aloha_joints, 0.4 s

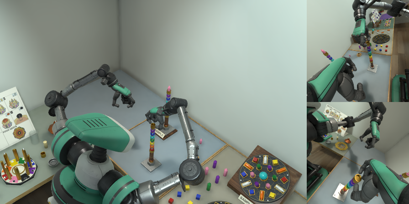R joints 136 33 -87 89 140 -79 -24, 454 2 1054, -20 0 -98, 1 100 0, 19, tips 17 23 106, 17 71 107, 6 43 74, -10 40 66, -22 39 59. L joints 123 74 -64 112 127 -87 10, 421 197 1066, -23 -22 -95, -69 72 0, 24, tips 16 -19 106, 17 -74 107, 6 -43 74, -10 -40 66, -21 -39 59. Torso joints 111. Base. Camera -437 -871 2257, 55 54 -64, 72 -69 4
[2.155, 1.285, -1.120, 1.947, 2.209, -1.514, 0.179, 0.25, 0.016, -0.019, 0.106, 0.017, -0.074, 0.107, 0.006, -0.043, 0.074, -0.010, -0.040, 0.066, -0.021, -0.039, 0.059, 2.377, 0.582, -1.524, 1.557, 2.443, -1.383, -0.412, 0.20, 0.017, 0.023, 0.106, 0.017, 0.071, 0.107, 0.006, 0.043, 0.074, -0.010, 0.040, 0.066, -0.022, 0.039, 0.059, 0.111, 0.000, 0.000, 0.000]

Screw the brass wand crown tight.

[2.158, 1.284, -1.118, 1.946, 2.211, -1.516, 0.181, 0.25, 0.016, -0.019, 0.106, 0.016, -0.074, 0.107, 0.006, -0.044, 0.073, -0.010, -0.041, 0.065, -0.021, -0.039, 0.059, 2.333, 0.529, -1.495, 1.486, 2.477, -1.471, -0.567, 0.20, 0.017, 0.023, 0.106, 0.017, 0.071, 0.107, 0.007, 0.043, 0.074, -0.010, 0.040, 0.066, -0.021, 0.040, 0.059, 0.110, 0.000, 0.000, 0.000]
